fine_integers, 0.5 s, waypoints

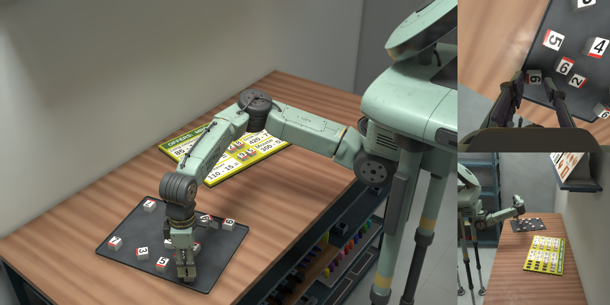R 490 472 57, 0 0 -100, 64 -77 0, 40. Base. Camera -209 1060 1025, 55 -61 -57, -75 -65 -4
49028,47230,5659,-29566,-10593,23,3965,0,0,0

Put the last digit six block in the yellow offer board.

49054,47220,3362,-29541,-10600,10,3965,-23,-6,0
